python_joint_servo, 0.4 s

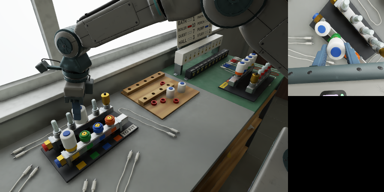R joints -26 48 3 66 1 57 -24, 648 331 197, 10 12 -99, 79 -61 0, 40. Torso joints 555. Base. Camera 189 502 571, 57 -58 -58, -71 -70 0
arm.servo_j([-0.460, 0.844, 0.058, 1.158, 0.019, 0.997, -0.422])
arm.gripper.move(0.040)
torso.move(0.555)
base.move(0.000, 0.000, 0.000)

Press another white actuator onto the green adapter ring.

arm.servo_j([-0.460, 0.853, 0.063, 1.164, 0.019, 0.981, -0.431])
arm.gripper.move(0.030)
base.move(0.000, 0.000, -0.001)
